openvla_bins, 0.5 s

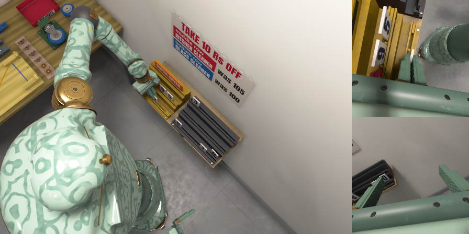R 91 413 1078, 80 -41 44, 49 87 -9, 110. L -105 -101 1362, 32 59 74, -72 66 -21, 4. Base. Camera 1373, 0 -30 -95

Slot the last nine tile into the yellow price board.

128 128 128 128 128 128 255 129 130 135 128 126 128 0 128 128 128
